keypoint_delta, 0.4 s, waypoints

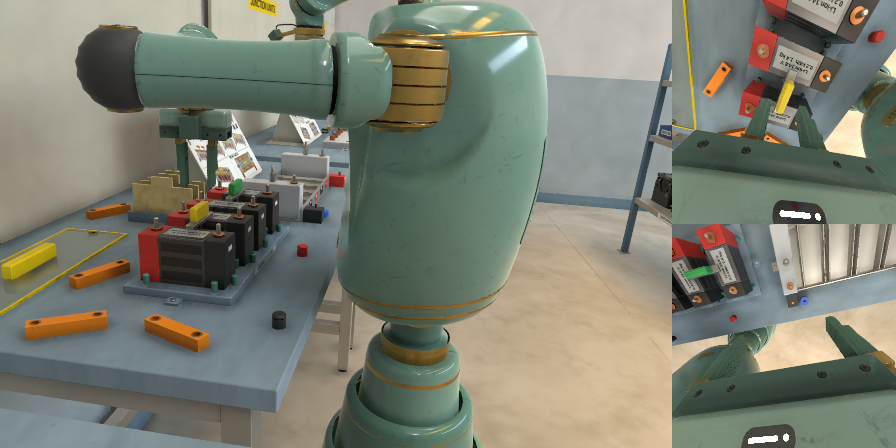R -63 93 1241, 0 100 0, 14 0 99, 110. L -229 215 892, 0 100 1, 100 0 -3, 36. Base. Camera 397, 2 30 95, 100 -5 0

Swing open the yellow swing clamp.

R500500500 L500508496499500494500500506
